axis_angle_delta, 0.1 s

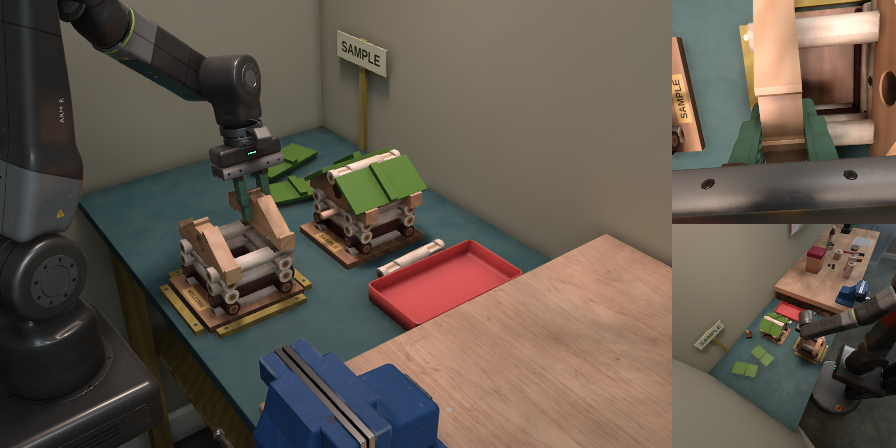R 435 13 134, -1 -20 -98, -100 6 0, 25. Base. Camera -93 -884 743, 52 67 -52, 79 -62 -1

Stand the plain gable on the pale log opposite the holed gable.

position: 0.0 0.0 -0.4; gripper: 0.0
base: 0.0 0.0 0.0
